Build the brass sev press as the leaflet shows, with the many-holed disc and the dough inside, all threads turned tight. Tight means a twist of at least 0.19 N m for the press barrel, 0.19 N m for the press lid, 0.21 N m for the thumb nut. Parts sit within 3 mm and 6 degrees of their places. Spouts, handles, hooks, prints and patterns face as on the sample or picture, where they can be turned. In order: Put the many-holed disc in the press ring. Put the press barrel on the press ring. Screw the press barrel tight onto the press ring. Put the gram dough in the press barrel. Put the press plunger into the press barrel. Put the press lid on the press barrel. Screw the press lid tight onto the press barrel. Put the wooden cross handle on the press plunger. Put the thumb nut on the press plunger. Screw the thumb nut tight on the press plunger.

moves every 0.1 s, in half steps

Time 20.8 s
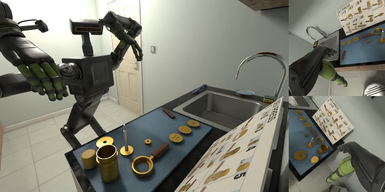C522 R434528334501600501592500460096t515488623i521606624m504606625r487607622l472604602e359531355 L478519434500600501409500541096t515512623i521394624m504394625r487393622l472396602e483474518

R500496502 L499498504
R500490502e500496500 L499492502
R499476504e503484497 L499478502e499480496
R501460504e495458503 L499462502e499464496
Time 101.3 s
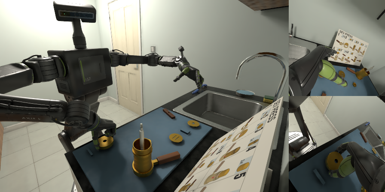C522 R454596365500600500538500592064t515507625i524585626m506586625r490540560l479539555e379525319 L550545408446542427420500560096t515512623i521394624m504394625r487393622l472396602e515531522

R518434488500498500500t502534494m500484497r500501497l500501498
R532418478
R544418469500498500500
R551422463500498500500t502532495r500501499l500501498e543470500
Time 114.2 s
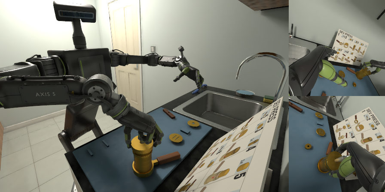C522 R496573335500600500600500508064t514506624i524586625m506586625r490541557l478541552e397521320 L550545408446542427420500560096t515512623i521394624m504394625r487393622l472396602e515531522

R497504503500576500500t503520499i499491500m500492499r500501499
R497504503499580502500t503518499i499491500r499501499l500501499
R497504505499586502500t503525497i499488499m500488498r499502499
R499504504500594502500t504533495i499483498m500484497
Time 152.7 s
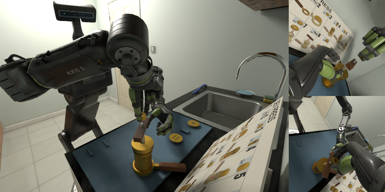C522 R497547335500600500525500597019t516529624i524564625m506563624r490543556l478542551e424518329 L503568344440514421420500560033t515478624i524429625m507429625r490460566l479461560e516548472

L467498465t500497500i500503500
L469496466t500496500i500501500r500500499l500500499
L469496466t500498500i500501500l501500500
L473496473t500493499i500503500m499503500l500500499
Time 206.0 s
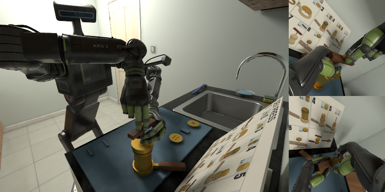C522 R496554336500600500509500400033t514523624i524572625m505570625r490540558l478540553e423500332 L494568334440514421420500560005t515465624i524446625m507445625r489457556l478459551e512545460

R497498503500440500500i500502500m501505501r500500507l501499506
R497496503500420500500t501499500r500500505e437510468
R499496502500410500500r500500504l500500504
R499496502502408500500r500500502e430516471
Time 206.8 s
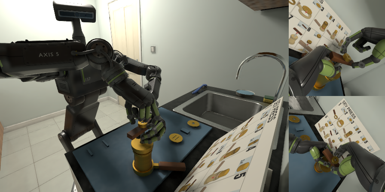C522 R496554336499600499598501478037t515520624i524573625m506573625r490540566l479539559e398507322 L494568334440514421420500560005t515465624i524446625m507445625r489457556l478459551e512545460

R500496502501444498500
hold
hold
hold
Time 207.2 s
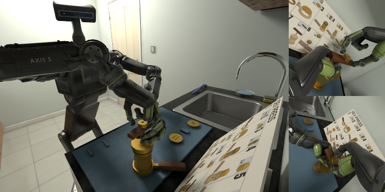C522 R496554336500600500600500495037t515520624i524573625m506573625r490540566l479539559e397510321 L494568334440514421420500560005t515465624i524446625m507445625r489457556l478459551e512545460

R501500504t500510500i500490500m500489500
R503500505t500511500i500489500
Rt500511500i500493500m500494500
Rt500499500i500499500m500498499
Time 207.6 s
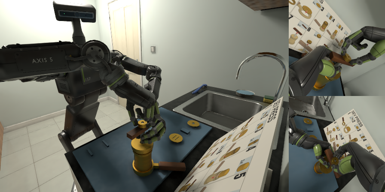C522 R497554336500600500600500495023t515527625i524565626m506565626r490540566l479539559e397510321 L494568334440514421420500560005t515465624i524446625m507445625r489457556l478459551e512545460

Rt501507498i499497499m500496498r500500499l500500499
Rt502514495i499493497m499491496r500500497l500500497
Rt502521494i498490497m499489496
R499498502500502500500r500500497
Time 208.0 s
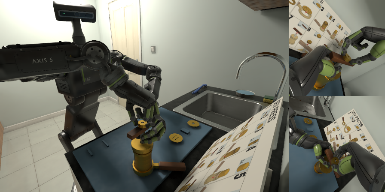C522 R497555336500600500600500495020t515528624i523564625m506563625r490540563l479540557e397510321 L494568334440515421420500560005t515465624i524446625m507445625r489457556l478459551e512545460

R499496502498516500500t502520494i499490497m500490496r500500497l501500498e505488503
R499498504498534500500l501501498
R499498504500558500500t501513496i499493498m500493497r500500497l501501498
R499498502500580500500r500500497l500500498
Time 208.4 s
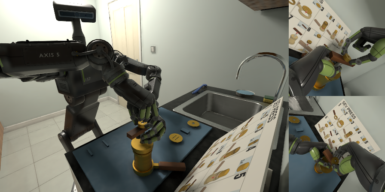C522 R497555336500600500593501464020t514529624i524564625m506564625r490540560l479540554e398507322 L494568334440515421420500560005t515465624i524446625m507445625r489457556l478459551e512545460

R499498504498592500500t502515496i498492498m500492497l500500498e552470519
R499498504498594500500t503516495m500491497r500501497l500500498
R499498504500592500500t503517495l500501498
R499498502500592500500t503519494i498490497m499490496e576480534
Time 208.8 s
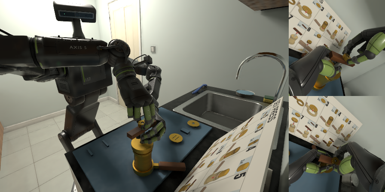C522 R497555336500600500549500413020t514529624i524564625m506564625r491541557l479541552e410502326 L494568334440515421420500560005t515465624i524446625m507445625r489457556l478459551e512545460

R499498502500592502500r499501499
R499498504500586502500l500501499
R499498504500556500500t503520494r499501499 Lt499483494i499505498
Rt502516495i499492497m501492497r500502499
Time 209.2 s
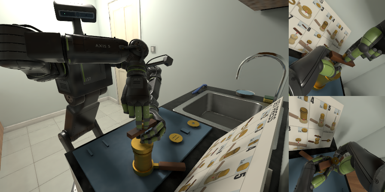C522 R497555336500600500501500400020t514529624i523564625m505563625r490542556l478542551e424500333 L494568334440514421420500561005t515465624i524446625m507445625r489457556l478459551e512545459

Rt503519494i499491497m501491497
hold
Rt502514496i499493498m500493498
Rt500505499i499498500m499498499
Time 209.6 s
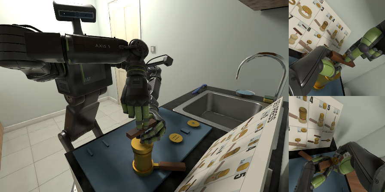C522 R497555336500600500501500400020t514528624i524563625m507563625r490543556l478542551e424500333 L494568334440515421420500560005t515465624i524446625m507445625r489457556l478459551e512545460

Rt500499500i500501500m499501500r500499500
Rt500497500i500503500m500503500
Rt500495500i500505500m500505500
Rt501493500i500508500m500509500r500500503l500498504
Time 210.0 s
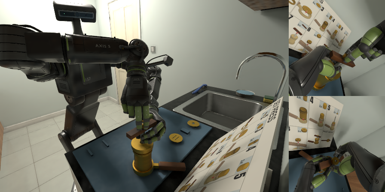C522 R497555336500600500502500400028t514524624i524568625m506567625r490542556l478542551e424500333 L494568334440514421420500560005t515466624i524446625m507445625r489457556l478459551e512545460

Rt501495500m500509500r500499504l500499503
Rm500505500r500499507l501498506
Rm500501500
Rr500499504l500500503
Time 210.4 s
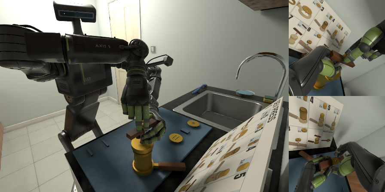C522 R497555336500600500502500400038t515521624i524573625m506574625r490541562l479540556e424500333 L494568334440515421420500560005t515466624i524446625m507445625r489457556l478459551e512545460

R499496502500498500500r500499503l500500502
R499496502500484500500r500500502l500500502
R499496502500466500500r500500502
R497496503500442500500e456498478
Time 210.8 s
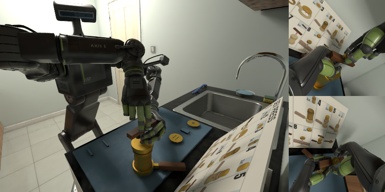C522 R497554336500600500519500402038t515520624i524573625m506573625r490540566l479540559e421500332 L494568334440514421420500560005t515466624i524446625m507445625r489457556l478459551e512545459

R499496502500420500500
R499496502500410498500
R499496502500410498500e429520469
R497496503500408498500
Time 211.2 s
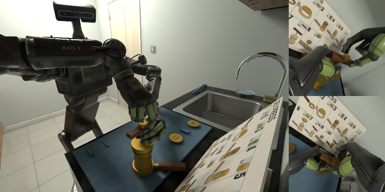C522 R497554336499600500575500434038t515520624i524573625m506573625r490540566l479540559e407502325 L494568334440514421420500560005t515466624i524446625m507445625r489457556l478459551e512545460

R499496502500408500500
R499498502502410500500
R500498502501416498500e475526489
R500496502500446498500
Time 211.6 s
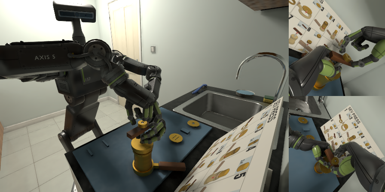C522 R497554336500600500600500491038t515520624i524573625m506573625r490540566l479540559e398508321 L494568333440514421420500560005t515466624i524446625m507445625r489457556l478459551e512545460

R500496502500478498500
hold
hold
R497500505t500504500i500496500m500496500
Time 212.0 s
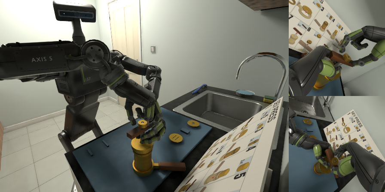C522 R497554336500600500600500495038t515520624i524573625m506573625r490540566l479540559e397509321 L494568334440514421420500560005t515466624i524446625m507445625r489457556l478459551e512545460

Rt500511500i500489500m500488500
R497500505t500511500i500489500
Rt500503500i499499500m500499500
Rt501508498i499498499m500498498r500500498l500500499
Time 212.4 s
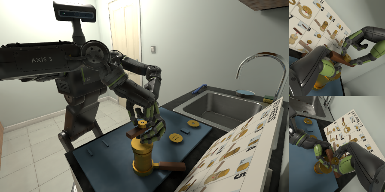C522 R497554336500600500600500495022t515527625i524565626m506565626r490540566l479540559e397509321 L494568334440514421420500560005t515466624i524446625m507445625r489457556l478459551e512545460

Rt502516495i498494498m500494497r500500497l500500497
Rt502519494i499491497m500491496l501500497
R499496502500504500500t502519494i499490497m500490496r500500497
R499496502500516500500r500500497l501501498
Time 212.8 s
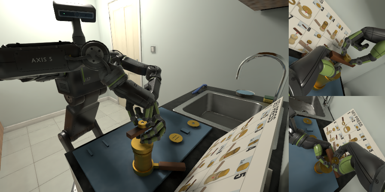C522 R497555336500600500600500492020t515530624i524564625m506565624r490540562l479540556e397509321 L494568333440514421420500560005t515466624i524446625m507445625r489457556l478459551e512545460

R499496504500534500500l500500498
R499496504499560502500r500500497l500500498
R499498504499580502500t502519494r500500497l500500498e538470514
R499498504498590500500
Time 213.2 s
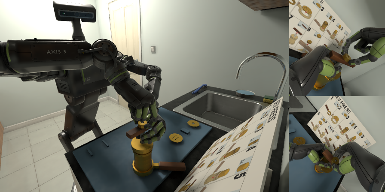C522 R497555336499600500589501455019t515530624i524564625m506565624r491540559l479540554e401505323 L494568334440515421420500560005t515466624i524446625m507445625r489457556l478459551e512545460

R499496502500592500500r499501498l500501498
R499496502500592500500e573476530
R499498502498592500500
R499498504498592500500m499491497r500501499l500501499
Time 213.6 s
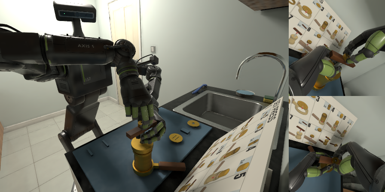C522 R497555336500600500541500409019t515530624i524564625m506565624r490541558l478541552e414500328 L494568334440514421420500560005t515466624i524446625m507445625r489457556l478459551e512545460

R499496504500586500500e575494540
R497496503500556500500
R497496503m500491497r500501499
hold
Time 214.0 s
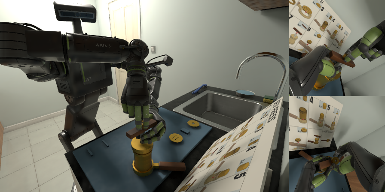C522 R497555336500600500501500400019t515530624i524564625m506564625r490542556l478542551e424499333 L494568334440514421420500560005t515466624i524446625m507445625r489457556l478459551e512544459

hold
R499498502t501510498i499495499m500495499
Rt499500500i500499500m499500500
Rt500498500i500502500m500502500
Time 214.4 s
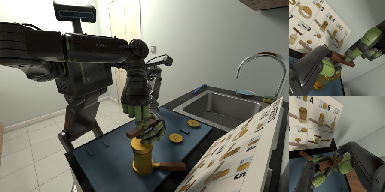C522 R497555336500600500501500400021t515528624i524565625m505565625r490542556l478542551e424499334 L494568334440514421420500560005t515466624i524446625m507445625r489457556l478459551e512545460

R499496504500498500500t500496500i500504500m500504500
R499496504500484500500t500493500i500508500m500507500r500499502l500499501
R499496502500466500500i500508500m500507500r500497503l500500503
R498496500500442500500i500504500m501504500r500499506l500499503
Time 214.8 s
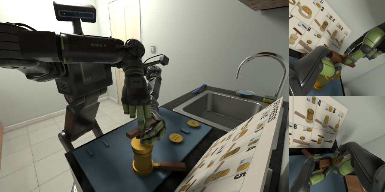C522 R497554336500600500519500402035t515522624i524573625m505572625r490540559l478541553e421499332 L494568334440514421420500560005t515466624i524446625m507445625r489457556l478459551e512545459

R499496502500420500500r500499504l501497504e437508468
R497496503502410500500r500500503l501498505
R497498503502410500500r500500502l500500503
R499498502500408498500r500500502l500501503e436524474
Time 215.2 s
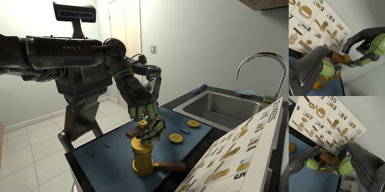C522 R497554336499600500569501428037t514521624i524573625m507573625r490540562l479539557e407502325 L494568334440514421420500560005t515466624i524446625m507445625r489457556l478459551e512545460

R500498502500408498500r500500502l500500502
R499496504501410498500r500500502
R499496502502416500500r500500502
R500496500500446498500
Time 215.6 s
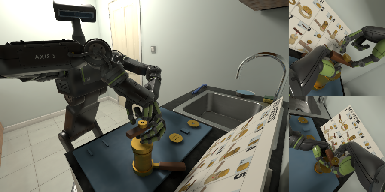C522 R497554336499600500600501490037t514521624i524573625m507573625r490540565l478539559e398508321 L494568333440514421420500560005t515466624i524446625m507445625r489457556l478459551e512545460

R500498502500480498500
hold
hold
R499500502500500500500t501511500i500491500m500490500 Lt500482494
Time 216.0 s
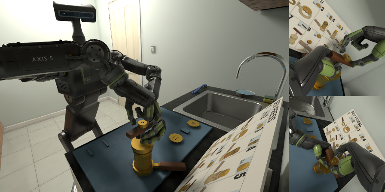C522 R497554336500600500600500494037t514521624i524573625m507573625r490540566l478539559e397509321 L494568334440514421420500560005t515466624i524446625m507445625r489457556l478459551e512545460

R499502502i500489500m500489500
Rt500505500i500495500m500496500
Rt500505498i499500499m500500499
Rt501513496i499498499m499497498r500500498l501500498
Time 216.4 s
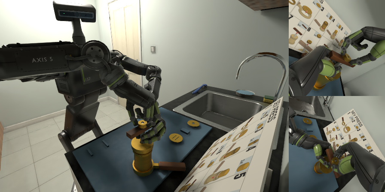C522 R497555336500600500600500494023t515528624i524566625m507566625r490540566l478539559e397509321 L494568334440514421420500560005t515465624i524446625m507445625r489457556l478459551e512545460

Rt502521494i498492498m499492497r500500497
Rt502519494i499492498l501500497
R501496504500502500500t502519494i499491498m500491497r500500497
R501496504500516500500i499491497m500491497r500500497l501500497
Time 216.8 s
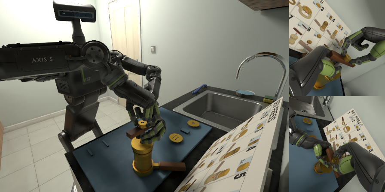C522 R497555336500600500600500492020t515530624i524565625m506565624r490540562l479539556e397509321 L494568334440514421420500560005t516465624i524446625m507445625r489457556l478459551e512545460

R501498504500534500500e512482506
R499498504500558500500t502519494r500500497l500500498
R499498504500580500500l500500498
R501498504498590500500
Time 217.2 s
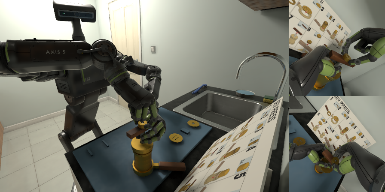C522 R497555336500600500585500448020t515530624i524564624m506565625r490540559l479539554e400505323 L494568334440514421420500560005t515465624i524446625m507445625r489457556l478459551e512545460

R501498504499592502500r500501498l500501498e568472525
R499498504500592502500
R499496502500592500500
R499498502498594500500r499501499l500501499e581486540
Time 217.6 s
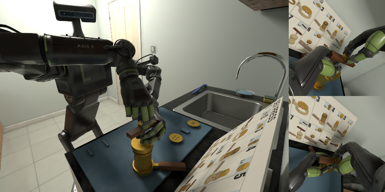C522 R497555336500600500534500406020t515530624i524564624m506565625r491541557l479540552e414500328 L494568333440514421420500560005t515465624i524446625m507445625r489457556l478459551e512545460

R499498504499588502500
R497496505500554502500
R497496503500518500500r500502499l500501499
hold
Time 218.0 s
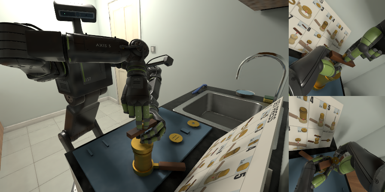C522 R497555336500600500501500400020t515530624i524564624m506565624r490542556l478542551e424499333 L494568334440514421420500560005t515465624i524446625m507445625r489457556l478459551e512545459

R497496503500500500500t502513496i499495499m500494498
Rt501510497i499496499m500496498
R499498502t500503500i500498500m500498500
Rt500499500i500501500m500501500r500499500
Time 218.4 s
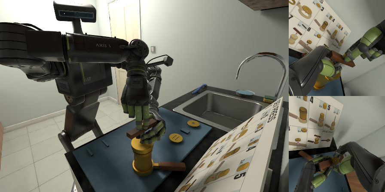C522 R497555336500600500501500400022t515529624i524565625m506565625r490543556l478542551e424499334 L494568334440514421420500560005t515465624i524446625m507445625r489457556l478459551e512545460

Rt500497500i500503500m500503500
Rt500496500i500505500m500505500
Rt500493500i500508500m500507500r500500503l500500503
Ri500505500r500499504l500499503
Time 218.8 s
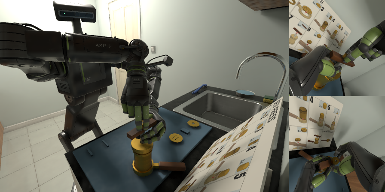C522 R497555336500600500501500400030t515525624i524570625m506570625r490542557l478542551e424499334 L494568334440514421420500560005t515465624i524446625m507445625r489457556l478459551e512545460

Rt500496500r500499507l501498506
Rl500499503
Rr500499504
R499496504500498500500m500500501r500499503l500500502
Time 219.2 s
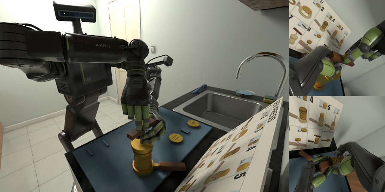C522 R497555336500600500501500400037t515521624i524573625m506573625r490540564l478540556e424499334 L494568334440514421420500560005t515465624i524446625m507445625r489457556l478459551e512545460

R499496504500484500500r500500502
R499496502500466500500r500500502
R498496500500442500500l500500501e455502476
R499496502500420498500
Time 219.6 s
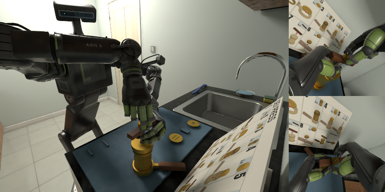C522 R497554336499600500533500406037t515521624i524573625m506573626r490540566l478540558e419499331 L494568334440514421420500560005t515465624i524446625m507445625r489457556l478459551e512545460

R497496503500410498500i500500501e428514465
R497498503502408500500l501499501
R499498502502410500500
R500498502501410498500e446526480
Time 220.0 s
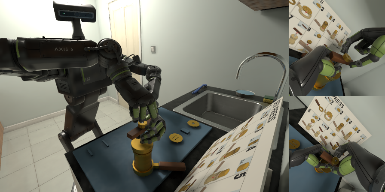C522 R497554336499600500580501440037t515521624i524573626m506573626r490540566l479539559e404503324 L494568334440514421420500560005t516465624i524446625m507445625r489457556l478459551e512545460

R500496502500410498500
R499496502500416498500
R499496502501446498500
R500496502500478498500
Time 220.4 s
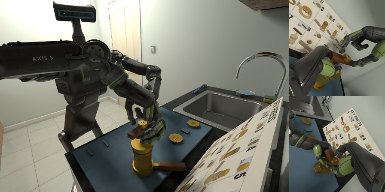C522 R497554336500600500600500493037t515521624i524573626m506573626r490540566l479539559e397508321 L494568334440514421420500560005t516465624i524446625m507445625r489457556l478459551e512545460

hold
R499498504500500500500
Rt500505500i500494500m500495500
R498500499t500512500i500493500m500488500
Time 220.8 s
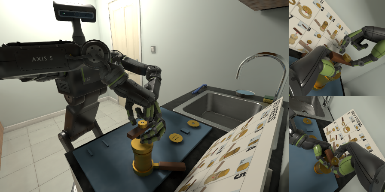C522 R497554336500600500600500494036t515521624i524572626m506572626r490540566l479539559e397508321 L494568334440514421420500560005t516465624i524446625m507445625r489457556l478459551e512545460

R497504495t500511500i500493500
Rt500504500i500493500m500494500
Rt500502499i499496499m500499499
Rt501511496i499493497m500497497r500500498l500500498
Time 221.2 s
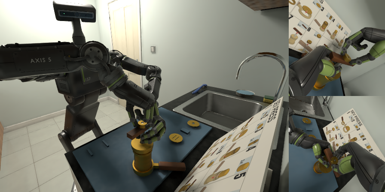C522 R497555335500600500600500494022t515528625i524565626m506563626r490540566l479539559e396509321 L494568334440514421420500560005t516465624i524446625m507445625r489457556l478459551e512545460

Rt502518494i498491496m500493496r500500497
R499498502t501514496i499493498m500495498l501500497
R500498502500502500500t501514496i499491498r500500497
R500496502500514500500r500500497l501501498
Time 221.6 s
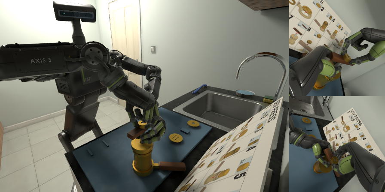C522 R497555335500600500600500493019t515529624i524565625m506562624r490540563l479539556e397509321 L494568333440515421420500560005t516465624i524446625m507445625r489457556l478459551e512545460

R499498504500532500500r500500497l500500498
R499498504499556502500t502515496r500500497l500500498e518476508
R499498504499578502500m500495498r500500497l500500498
R501498504498588500500t504516495i498491497l500501498
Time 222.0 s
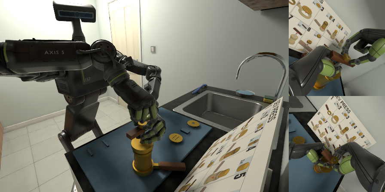C522 R496555335499600500590501456019t513530624i525565625m506562625r491540560l479540554e400505323 L494568334440515421420500560005t516465624i524446625m507445625r489457556l478459551e512545460

R500498502500592500500t504517495i497490497m500494498r500501498l500501498e563476522
R500498502500592500500t505520494i497490497
R500498502498592500500t505521493i498489497m499494498r499501498l500501499e578478535
R500498502499592502500t506521493i498490497r499501499l500501499
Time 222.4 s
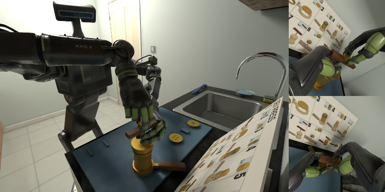C522 R497555335500600500536500407019t511529624i524563625m507563625r490541557l479541552e413500328 L494568333440514421420500560005t516465624i524446625m507445625r489457556l478459551e512545460

R500498502500590502500m499492497
R500498502500560500500
Rt510522494r500502499
hold
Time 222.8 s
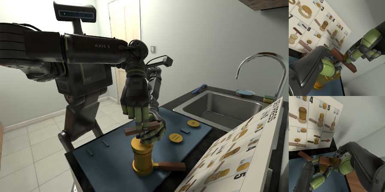C522 R497555335500600499502499400020t510528624i523563625m506563626r490542556l478541551e423499333 L494568333440514421420500561005t516465624i524445625m507445625r489457556l478459551e512545459

Rt511522493m499490495
Rt509518495i499493498m500492497
R499498502t503507499i500497500m500497499
Rt499499500i500501500m500501500r500499500
